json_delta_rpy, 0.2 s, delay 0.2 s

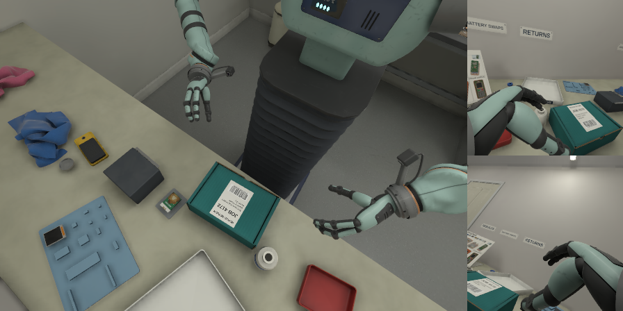R 345 -181 175, 60 60 -53, 65 2 76, 69, tips 13 -2 104, 17 80 106, 3 80 105. L 383 173 184, 3 -79 -62, -100 -4 1, 75, tips 13 5 105, 18 -83 105, 3 -83 105. Base. Camera 611 58 638, -42 -22 -88, -55 83 6

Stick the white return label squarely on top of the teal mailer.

{"done": true}
